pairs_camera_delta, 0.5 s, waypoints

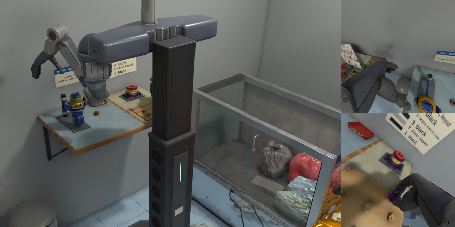R -82 -91 2192, -2 88 47, -62 -38 68, 9, tips 15 33 124, 24 57 125, 6 58 125, -10 40 66, -21 39 59. L -555 -188 1776, 14 74 66, 99 -5 -15, 96, tips 15 12 123, 21 -106 124, 4 -106 125, -13 -107 122, -28 -104 102. Base. Camera 987, 2 -88 -47

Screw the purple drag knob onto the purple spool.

R: position x=-13 y=-47 z=-17 rotation rx=+0.5 ry=-9.5 rz=-4.9 grip=-9 thumb thumb_x=+2 thumb_y=+22 thumb_z=-8 index index_x=-3 index_y=-11 index_z=-4 middle middle_x=-1 middle_y=-10 middle_z=-5 ring ring_x=+0 ring_y=+0 ring_z=-5 little little_x=+1 little_y=+0 little_z=-5 | base forward=+0 left=+0 turn_left=+0.0
